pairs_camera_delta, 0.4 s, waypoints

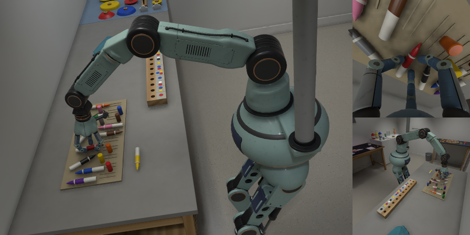R -344 116 1354, 2 78 63, 19 61 -77, 34, tips 0 -25 146, 22 12 147, -22 12 147. Base. Camera 1720, -13 -76 -64

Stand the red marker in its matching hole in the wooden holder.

position x=+2 y=+8 z=+6 grip=-8 thumb thumb_x=+0 thumb_y=+4 thumb_z=+0 index index_x=-5 index_y=-2 index_z=+0 middle middle_x=+5 middle_y=-3 middle_z=+0 | base forward=+0 left=+0 turn_left=+0.0
